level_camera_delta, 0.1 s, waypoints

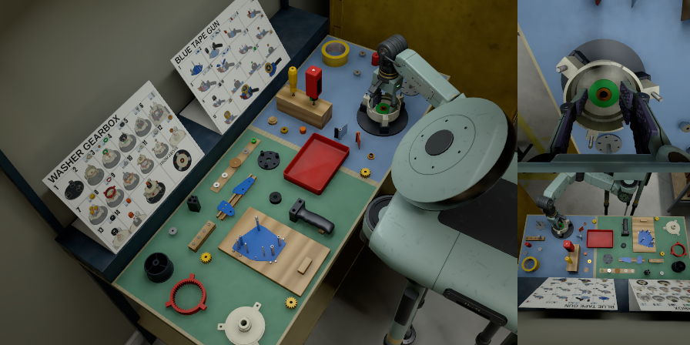R 302 1283 1200, -1 100 -1, -68 0 73, 54. Base. Camera 1343, -8 80 59, 100 10 0

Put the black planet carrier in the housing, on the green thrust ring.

R500480500499500500500 B500500500
